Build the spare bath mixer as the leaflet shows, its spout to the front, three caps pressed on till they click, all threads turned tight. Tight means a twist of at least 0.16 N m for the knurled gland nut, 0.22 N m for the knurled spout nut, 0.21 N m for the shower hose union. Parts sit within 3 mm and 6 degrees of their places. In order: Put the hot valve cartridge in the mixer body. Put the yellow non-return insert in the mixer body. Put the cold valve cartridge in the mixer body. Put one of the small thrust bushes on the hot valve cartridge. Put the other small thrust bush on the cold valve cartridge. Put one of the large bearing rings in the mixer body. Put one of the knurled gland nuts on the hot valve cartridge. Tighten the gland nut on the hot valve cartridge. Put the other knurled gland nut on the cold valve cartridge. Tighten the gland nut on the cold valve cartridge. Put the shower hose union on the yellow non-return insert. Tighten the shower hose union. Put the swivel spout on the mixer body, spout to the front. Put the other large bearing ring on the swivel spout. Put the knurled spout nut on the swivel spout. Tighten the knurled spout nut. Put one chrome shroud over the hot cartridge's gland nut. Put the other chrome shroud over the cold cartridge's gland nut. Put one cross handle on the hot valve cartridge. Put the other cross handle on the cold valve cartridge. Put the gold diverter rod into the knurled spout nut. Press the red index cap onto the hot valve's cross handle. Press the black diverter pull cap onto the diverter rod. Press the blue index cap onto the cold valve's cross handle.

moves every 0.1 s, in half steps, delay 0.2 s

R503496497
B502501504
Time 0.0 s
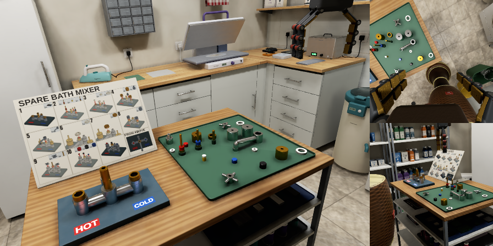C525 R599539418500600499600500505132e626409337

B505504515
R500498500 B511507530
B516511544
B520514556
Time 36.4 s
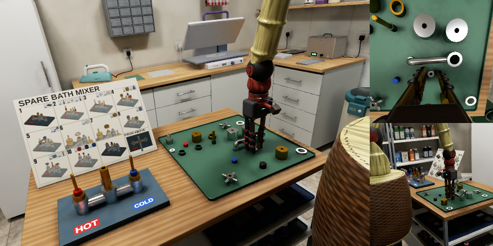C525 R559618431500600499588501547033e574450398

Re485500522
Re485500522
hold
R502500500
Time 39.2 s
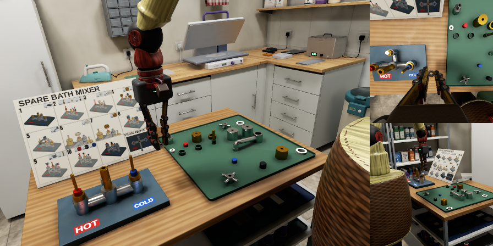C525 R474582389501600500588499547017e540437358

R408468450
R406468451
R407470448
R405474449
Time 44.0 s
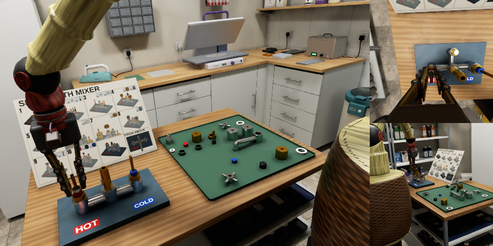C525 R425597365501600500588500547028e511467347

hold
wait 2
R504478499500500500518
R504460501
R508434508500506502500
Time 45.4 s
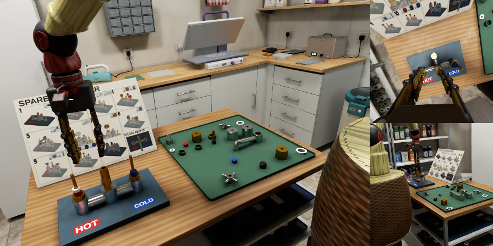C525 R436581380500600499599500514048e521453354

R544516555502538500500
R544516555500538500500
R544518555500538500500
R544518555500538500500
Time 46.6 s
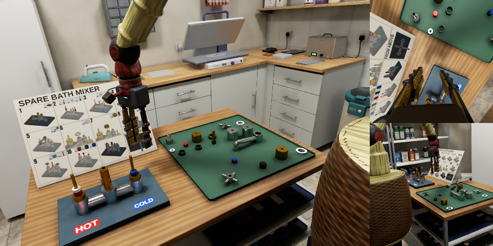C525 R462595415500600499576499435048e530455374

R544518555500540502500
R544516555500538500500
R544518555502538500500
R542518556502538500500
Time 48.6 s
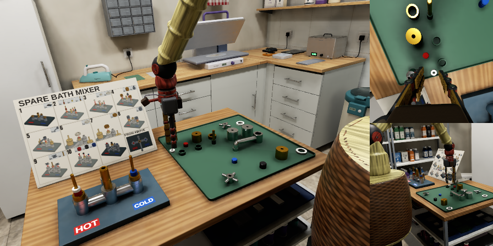C525 R483615442501600499522499402042e536468393

R503508503502500501500
R502500508502500501465
R502498508
R500496508
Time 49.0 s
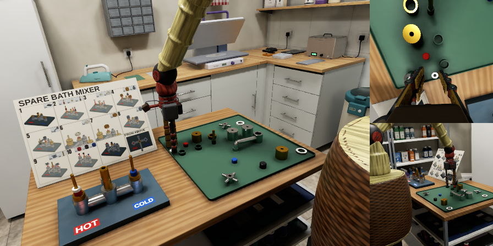C525 R483618442500600500522500402042e535470394

R501496506
hold
R502496500
hold
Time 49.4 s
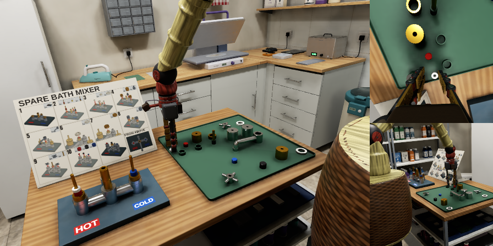C525 R483618444500600500522500402031e535471394

hold
hold
hold
hold
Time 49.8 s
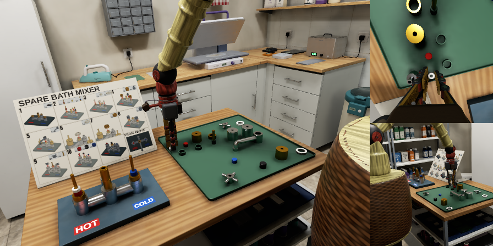C525 R482618444500600500522500402018e535471394

R504484499500498500500
R503470495500496500500
R497458486500488500500
R493458473500478500500
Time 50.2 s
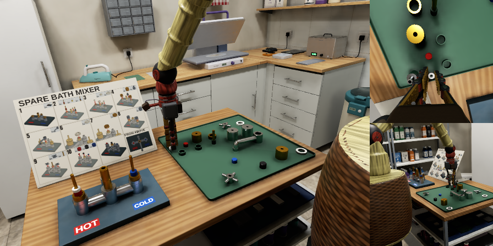C525 R482616444500600500523500403017e536469394

R487458464500470500500
R485462456500464500500
R484466452498460499500
R485468454498458499500
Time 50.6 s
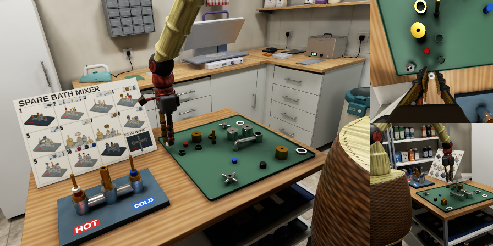C525 R480608437500600501542501409017e536462388

R485468454498460500500
R485468454500460500500
R484470452500460500500
R485468454500460500500
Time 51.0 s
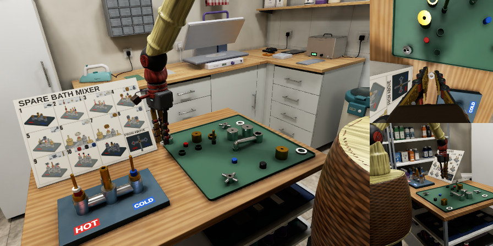C525 R476602427500600500567500426017e535457382

R485468454498460500500
R483468455498460500500
R485470454500460500500
R485470454500460500500
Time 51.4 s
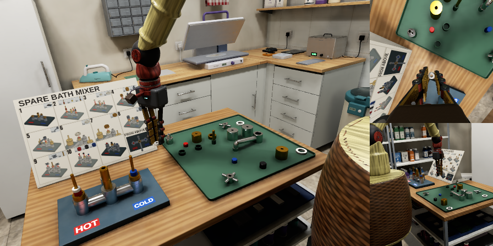C525 R472596418500600500586500448017e534452376

R485468454500460500500
R485468454500460500500
R484468452498460500500
R485468454498460500500
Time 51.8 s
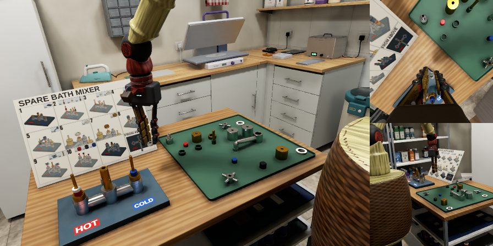C525 R468590408500600501597500475017e534447369

R485468454500460500500
R485468454500460500500
R484470452500460498500
R485472454500460498500
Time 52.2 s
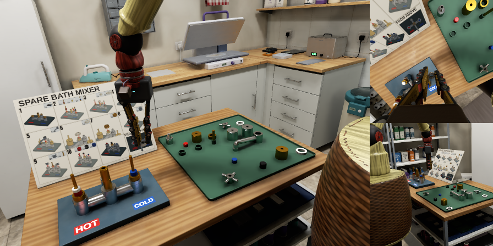C525 R464584399500600500600500505017e534444363

R485474454498460500500
R485476456498462500500
R489486462500466500500
R491496469500474500500
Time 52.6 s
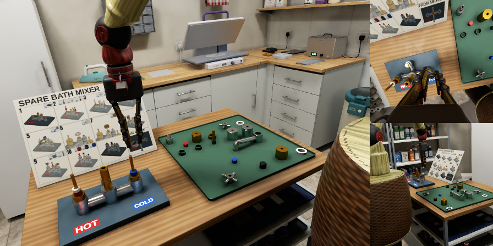C525 R460580389500600500594500533017e534441358

R495508479498482500500
R499514488498490500500
R503510495
hold
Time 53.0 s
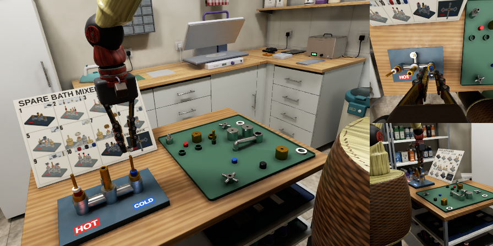C525 R458581385501600499589499546017e532442356

R504494499500500502500
R504496499
hold
hold
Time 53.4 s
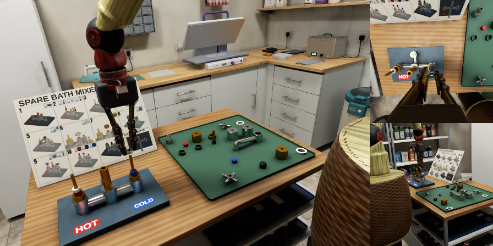C525 R458582384500600500588500547017e532442356

R502498500
R503500497
R503500497500500498500
R505500497
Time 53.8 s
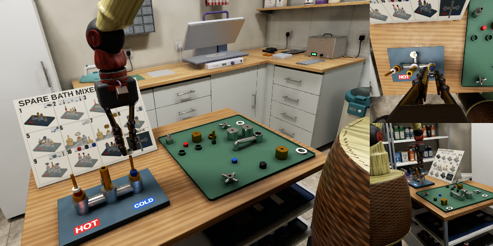C525 R458582384500600500588500547017e532442356

R504502499
R504504499
R502504500
R502502500
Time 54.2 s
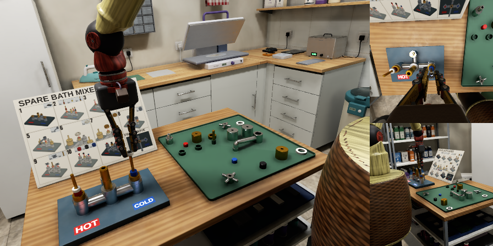C525 R458583384501600499588499547017e531443356

R504502499
R504504499
R504506499
R502508500
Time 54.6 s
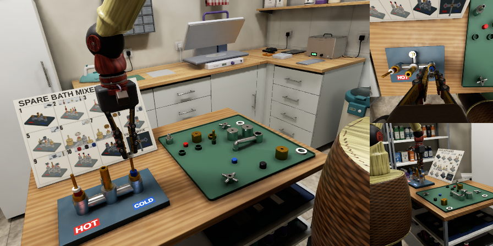C525 R458585384501600499588499547017e531444356

R502508500
R504508499
R504506499
R504506499
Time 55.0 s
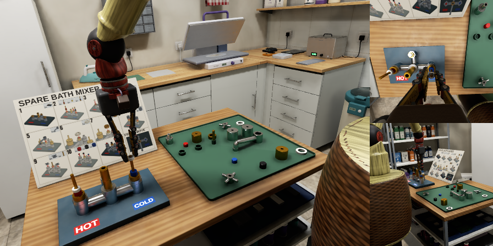C525 R458587384501600499588499547017e530446356

R504506499
R502508500
R502508500
R504508499
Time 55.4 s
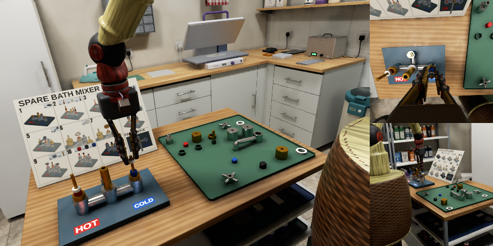C525 R458590384501600499588499547017e529447357

R504508499
R504508499
R504508499
R504508499
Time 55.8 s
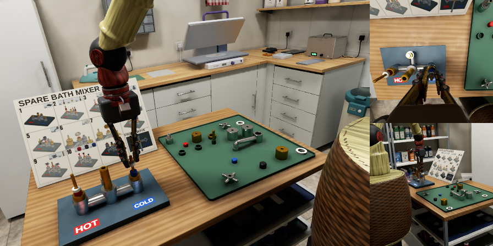C525 R458592384501600499588499547017e528448357

R504508499
R504506499
R504506499
R504506499
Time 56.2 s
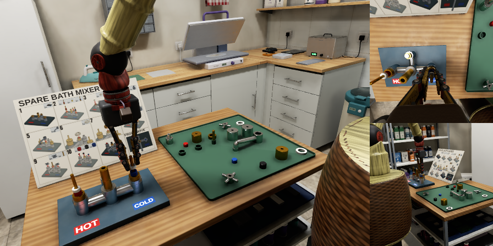C525 R458595384501600499588499547017e527450358

R504508499
R502508500502500500512
hold
R504496499500500500500
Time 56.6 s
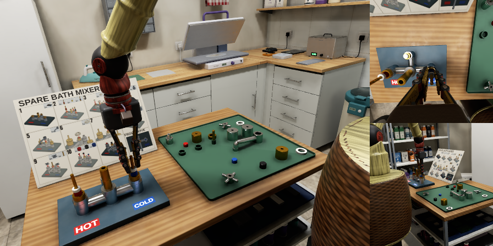C525 R458597384501600500589499547017e526451358

hold
hold
hold
hold
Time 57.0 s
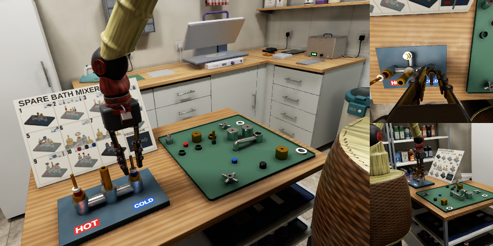C525 R458597384501600500589499547030e526451358

hold
R502494500500500502518
R502480500
R504462501
R512436507
R523420517
R537422536
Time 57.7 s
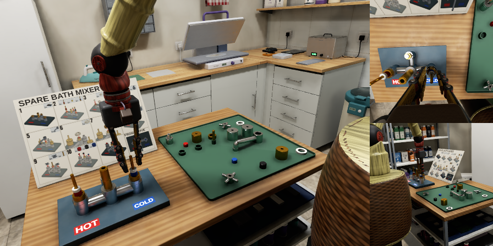C525 R458592384501600500588499547030e529446357

R552440553
R566468569
R572490577
R574508579
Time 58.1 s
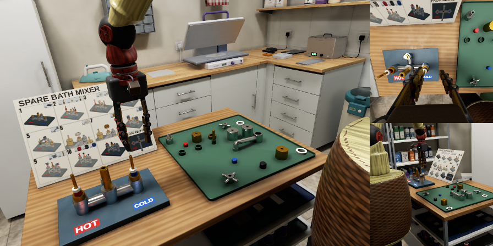C525 R467578393500600500588500547048e539438360

R574516577
R576518576
R576518578
R576520578
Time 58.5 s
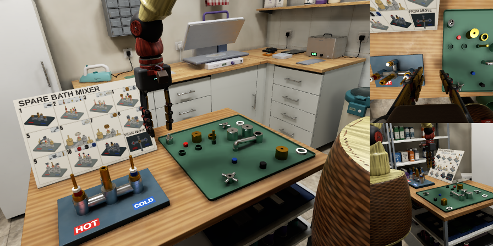C525 R482581409500600499589500546048e546437369

R576522576
R576522576
R574520577
R574518579
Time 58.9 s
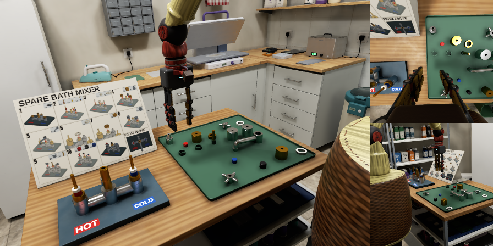C525 R497586425500600499589500547048e552439379

R574518579
R576520576
R576522576
R574520577
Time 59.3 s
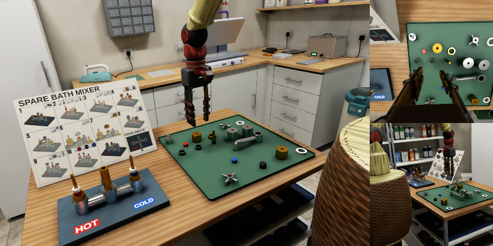C525 R513590442500600499588500547048e558443389

R574520577
R574520577
R574520579
R574520579
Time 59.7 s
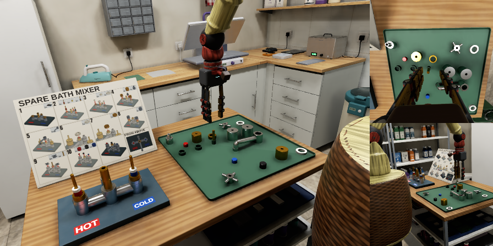C525 R528595458500600499588501547048e565448399

R576520576
R576522576
R571522573
R563522565
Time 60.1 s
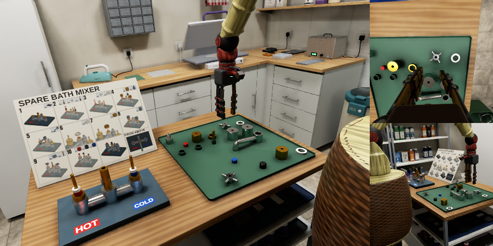C525 R543600474500600499588501547048e573455409

R552518553
R536514537
R521512520
R508504506
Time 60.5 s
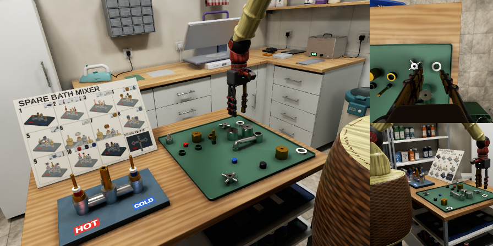C525 R556606487500600499589501547048e579462417

R501500498
hold
hold
hold
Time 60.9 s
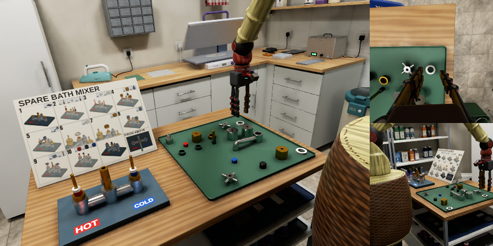C525 R558607489500600499589500547048e580463417

hold
hold
R499496496
hold
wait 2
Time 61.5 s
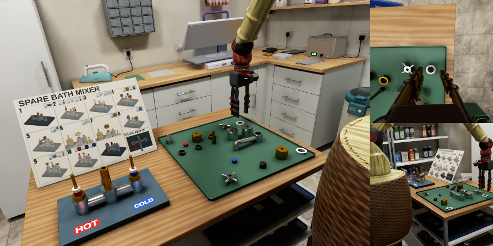C525 R558607489500600499589500547048e580463417

R501510494
R500524492
R500538492
R500542498
R501536498
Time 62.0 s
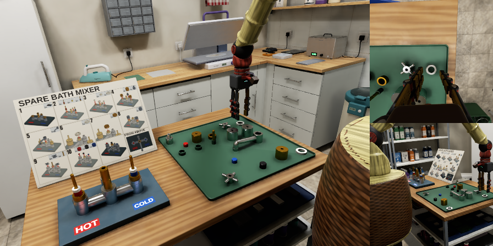C525 R557612488500600499589500547048e579466419

R501524498502500501474
R500508500
R501502496
hold
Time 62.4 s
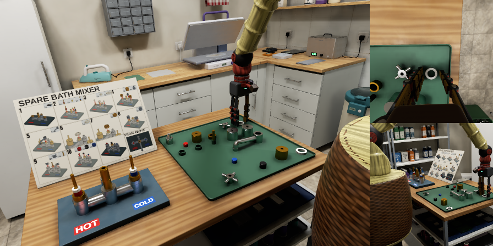C525 R558618488500600500589500546048e579470420

hold
hold
hold
hold
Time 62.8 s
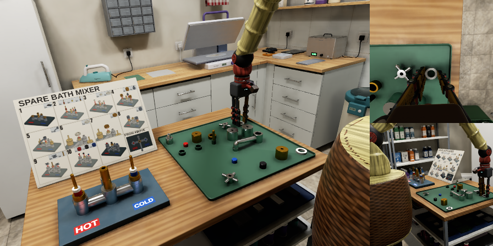C525 R558618488500600500589500546034e579470420

hold
R500484498
R497468495
R483448481
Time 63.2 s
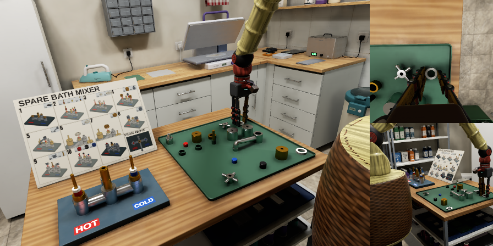C525 R558618488500600500589500547033e579470420

R466440463
R447442443
R433452428
R424462422498500499500
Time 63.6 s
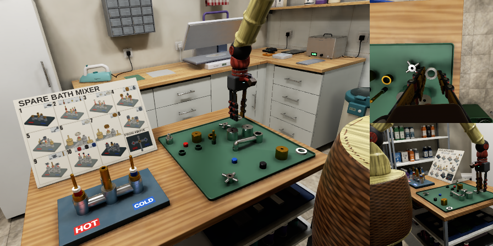C525 R551607482500600501588500547033e576460413

R422470422
R424474422
R425474419
R425474419
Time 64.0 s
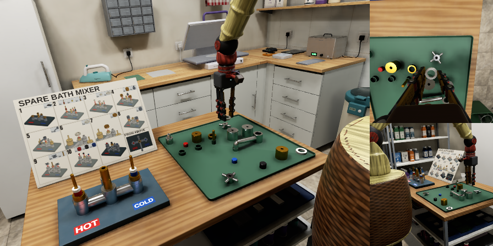C525 R535601466501600500589499547033e567452403

R426474421
R426476421
R424474422
R426476421
